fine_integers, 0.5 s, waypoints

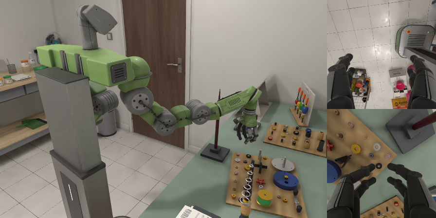R 607 -455 129, 0 0 -100, 43 90 0, 27, tips 18 -21 146, 18 22 147, -18 21 147, -18 -21 146. L 36 472 101, 0 0 -100, 0 -100 0, 126, tips 18 74 147, 18 -74 147, -18 -74 147, -18 74 147. Base. Camera -506 -878 820, 67 61 -41, 66 -75 -3
60745,-45532,12859,-6977,-30619,20,2678,1842,-2126,14627,1842,2153,14661,-1842,2133,14658,-1842,-2144,14620,3639,47202,10147,31412,0,-26,12610,1843,7400,14658,1842,-7407,14654,-1842,-7407,14654,-1842,7407,14654,0,0,0

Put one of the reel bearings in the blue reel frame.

60709,-45565,12857,-6917,-30658,-30,2607,1842,-2109,14607,1842,2115,14668,-1842,2160,14649,-1842,-2177,14629,3705,47255,10116,31407,1,-14,12610,1843,7402,14657,1842,-7410,14653,-1842,-7410,14653,-1842,7410,14652,-1682,-1416,357
